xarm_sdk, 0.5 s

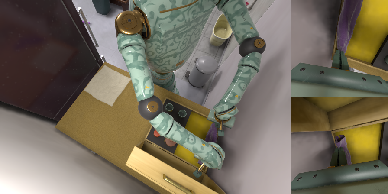R 641 -189 119, 24 15 -96, -84 -47 -28, 2. L 543 -18 120, 26 14 -95, -84 -46 -30, 2. Base. Camera 462 -414 880, -33 18 -93, 53 85 -2
right.set_servo_cartesian([641.3, -189.2, 118.9, -163.8, 0.7, -60.4])
right.set_gripper_position(18)
left.set_servo_cartesian([543.3, -18.3, 120.2, -162.7, 0.0, -61.4])
left.set_gripper_position(19)
base.move(0.0, 0.0, 0.0)

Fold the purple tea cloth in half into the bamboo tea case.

right.set_servo_cartesian([595.3, -216.0, 74.8, -170.5, 0.5, -60.5])
right.set_gripper_position(38)
left.set_servo_cartesian([496.6, -45.2, 76.3, -169.4, -0.2, -61.4])
left.set_gripper_position(39)
